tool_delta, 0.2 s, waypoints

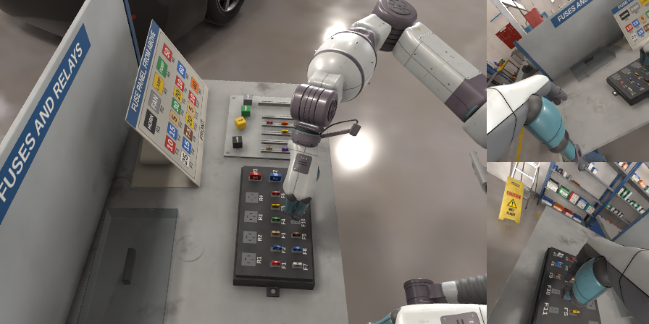R 139 804 514, -2 100 -4, -32 -4 -94, 3, tips 21 42 153, 24 75 155, 9 55 86. L 244 616 154, 0 100 0, 100 0 -4, 119, tips 22 14 152, 30 -130 154, 6 -130 154. Camera 905, 1 77 63, 100 -1 0

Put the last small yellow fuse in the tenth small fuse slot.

R465409496498500510499t500500499i500500500m500500504 L501500500500500500500
